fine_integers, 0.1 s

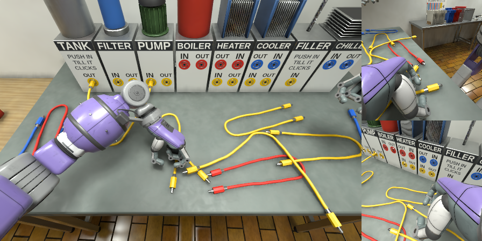R 419 -403 192, -26 42 -87, 96 17 -21, 16, tips 17 25 106, 17 69 108, 7 44 74, -10 41 66. L 340 34 33, -52 8 -85, 15 99 0, 16, tips 17 -25 106, 17 -68 107, 7 -43 74, -10 -40 66. Base. Head 0 52. Camera 143 0 501, 62 0 -79, 0 -100 0
41942,-40292,19198,-17472,-19845,-1973,1617,1655,2498,10593,1702,6869,10766,669,4361,7367,-1034,4058,6601,34021,3414,3275,-1913,-25782,-519,1553,1676,-2522,10612,1729,-6826,10721,661,-4324,7424,-1025,-4004,6605,0,0,0,1,9063

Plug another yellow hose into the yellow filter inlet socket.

41960,-40310,19170,-17470,-19840,-1974,1633,1649,2495,10592,1649,6953,10721,671,4362,7377,-1033,4057,6610,33747,3221,2960,-2029,-25948,-571,1606,1677,-2478,10620,1696,-6878,10698,682,-4331,7447,-1028,-4004,6618,9,8,0,25,9059
